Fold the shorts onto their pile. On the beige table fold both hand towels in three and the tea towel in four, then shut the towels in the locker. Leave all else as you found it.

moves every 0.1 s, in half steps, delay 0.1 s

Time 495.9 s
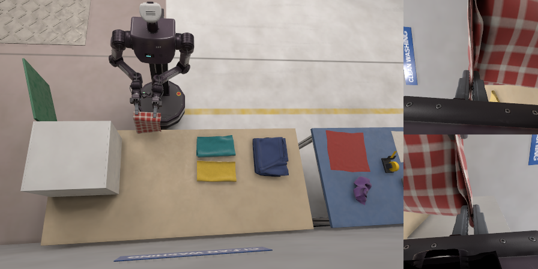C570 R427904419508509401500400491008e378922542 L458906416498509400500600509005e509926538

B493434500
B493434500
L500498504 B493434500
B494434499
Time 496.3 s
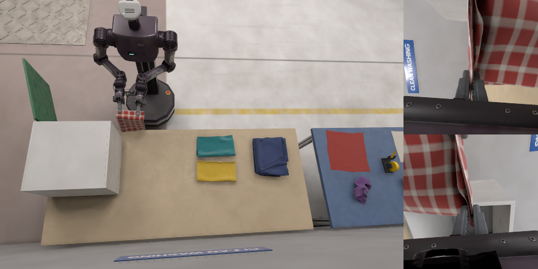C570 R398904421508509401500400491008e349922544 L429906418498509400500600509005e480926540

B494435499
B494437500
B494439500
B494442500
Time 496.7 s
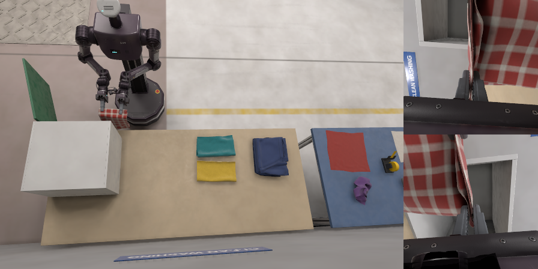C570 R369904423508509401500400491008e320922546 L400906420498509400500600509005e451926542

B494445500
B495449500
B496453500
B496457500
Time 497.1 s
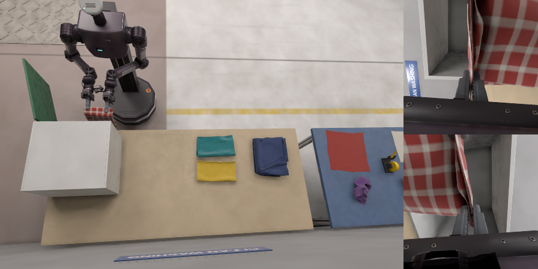C570 R345904424508509401500400491008e296922548 L376906421498509400500600509005e427926544

B496462500
B497467500
B497472500
B498478500
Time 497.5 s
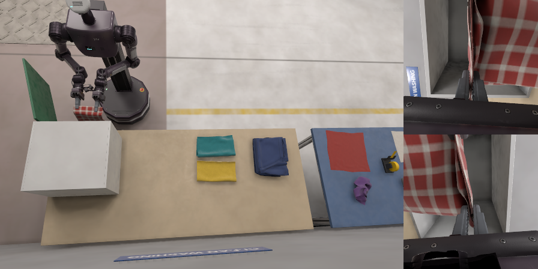C570 R329904425508509401500400491008e279922549 L360906422498509400500600509005e410926545

B498484500
B499489500
hold
hold
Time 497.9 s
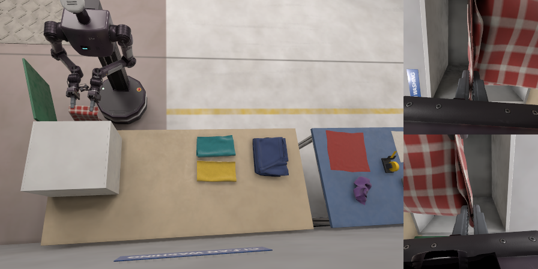C570 R323904426508509401500400491008e271922549 L353906423498509400500600509005e402926545

hold
hold
hold
hold
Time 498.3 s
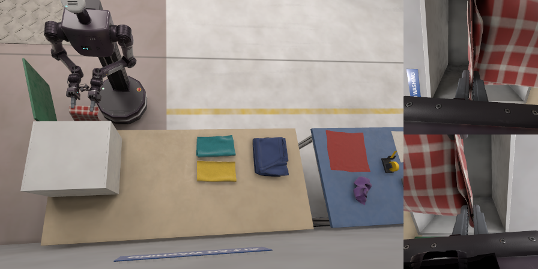C570 R324904426508509401500400491008e271922549 L354906423498509400500600509005e402926545

hold
hold
hold
hold
hold
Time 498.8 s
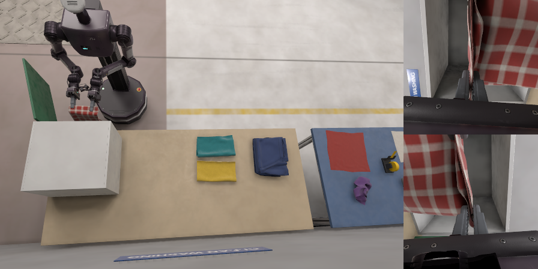C570 R323904426508509401500400491008e271922549 L354906423498509400500600509005e402926545

hold
hold
B502500500
B510500500
B523500499
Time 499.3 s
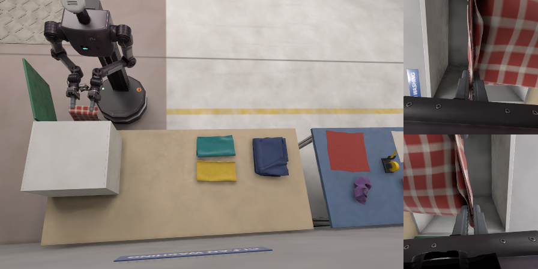C570 R323904426508509401500400491008e271922549 L354906423498509400500600509005e402926545

B535500499
B543500499
B545500499
B542500499
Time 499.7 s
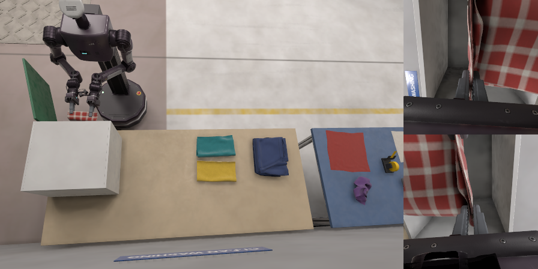C570 R323904412508509401500400491008e271922536 L354906409497509400500600509005e402926531

B536500499
B525500499
B511500500
hold
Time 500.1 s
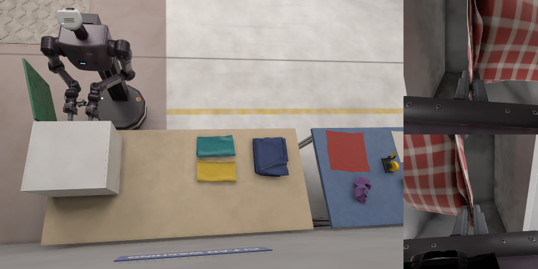C570 R323904395508509401500400491008e272922521 L354907392497509400500600509005e403926516

hold
hold
hold
hold
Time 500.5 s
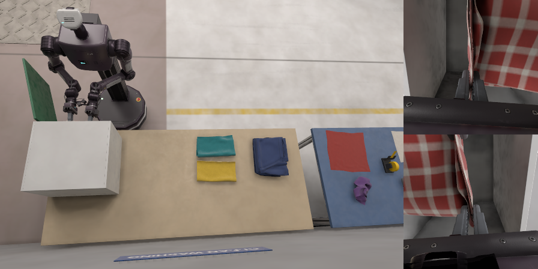C570 R324904397508509401500400491008e272922520 L354906394497508400500600508005e403926515

hold
hold
hold
hold
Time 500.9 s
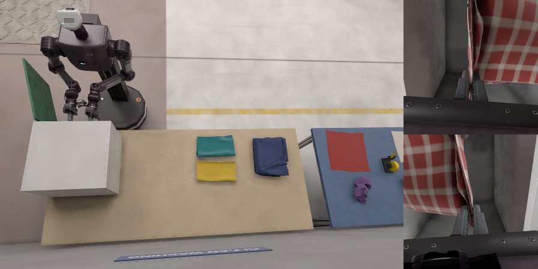C570 R324904396508509401500400491008e272922520 L354906392497509400500600509005e402926515

hold
hold
hold
hold
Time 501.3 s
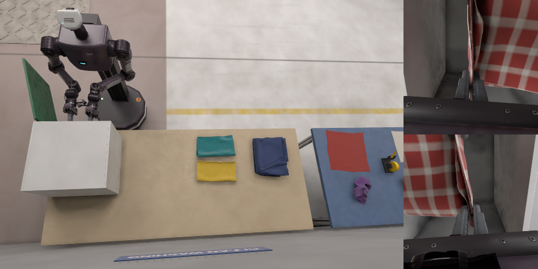C570 R324904396508509401500400491008e272922520 L354906393497509400500600509005e402926515

hold
hold
hold
hold
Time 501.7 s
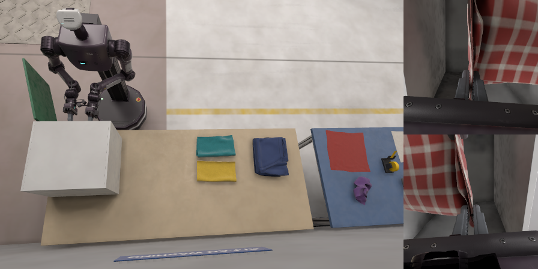C570 R324904396508509401500400491008e272922520 L354906393497509400500600509005e402926515

hold
hold
hold
hold
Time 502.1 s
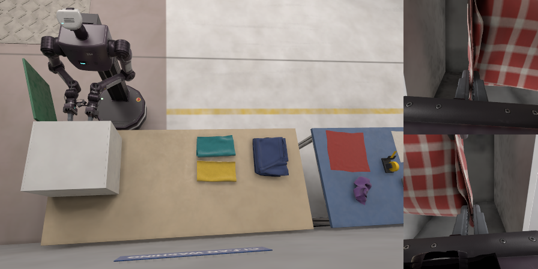C570 R324904396508509401500400491008e272922520 L354906393497509400500600509005e402926515

hold
hold
hold
hold
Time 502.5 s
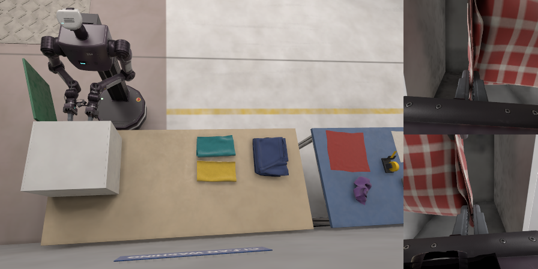C570 R324904396508509401500400491008e272922520 L354906393497509400500600509005e402926515

hold
hold
hold
hold
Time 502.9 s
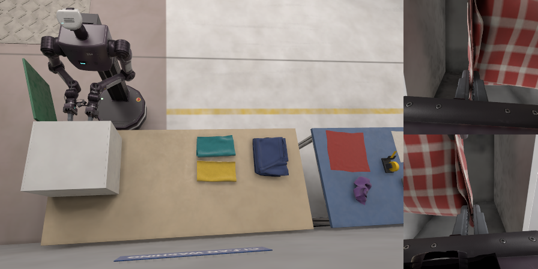C570 R324904396508509401500400491008e272922520 L354906393497509400500600509005e402926515

hold
R502500476 L502498476
R503500451 L503500451
R502502440 L502502440
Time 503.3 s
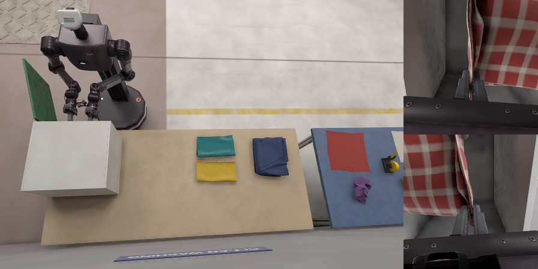C570 R324904394508509401500400491008e272923518 L354906391497509400500600509005e402926513

R502502440 L502502440
R503498443 L505498443
R503498447 L503498445
R503498445 L503498445
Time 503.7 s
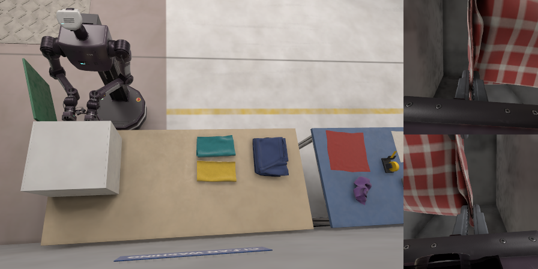C570 R324905380508509401500400491008e276924507 L355907377497509400500600509005e400925503

R503500443500498500500 L505500443500498500500
R503500442 L503500443
R503500443 L503500443
R503500443 L503498443
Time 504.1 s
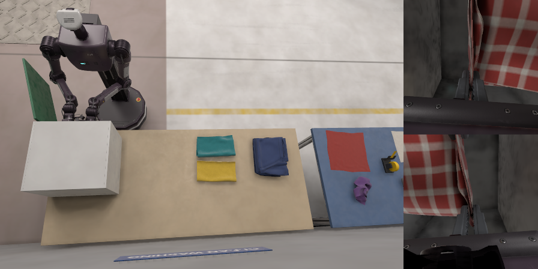C570 R325905367508509401500400491008e278923497 L355907364498509400500600509005e397923493

R503500443 L503498443e497480448
R503498443 L503498443e507476443
R503498445 L503500443e503474445
R503500445 L503500443
